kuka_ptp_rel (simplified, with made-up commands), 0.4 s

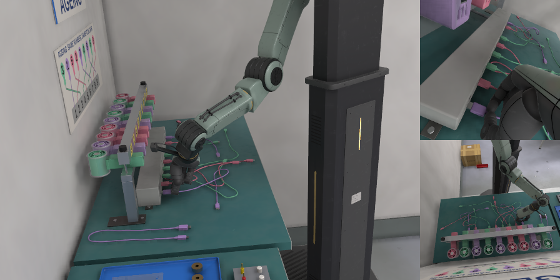R joints -103 26 54 -30 -94 143, 82 540 16, 3 27 -96, 84 -53 -12, 0, tips 22 45 128, 25 63 131, 8 53 79, -14 51 70. Torso joints 779. Base. Camera -1086 1090 713, 80 -47 -38, -53 -84 -7

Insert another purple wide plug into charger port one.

PTP_REL {A1 0.85, A2 2.48, A3 -4.28, A4 -0.10, A5 1.92, A6 0.13}
